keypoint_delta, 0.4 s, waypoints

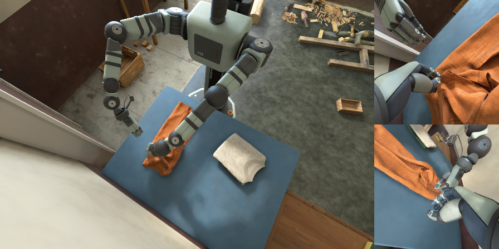R -286 836 309, 3 100 -5, 65 -6 -75, 12, tips 13 27 104, 18 52 105, 3 51 105, -11 52 102. L -189 879 211, 16 99 -6, 93 -17 -32, 0, tips 16 -49 98, 19 -53 107, 4 -38 102, -10 -40 102. Base. Camera 1748, -4 93 37, 100 5 0

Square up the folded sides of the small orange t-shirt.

R500500500497500504503500497t500499500i500500501m500500500r500500500 L492500494500500507499500504t502481486i497530486m501504497r500500500
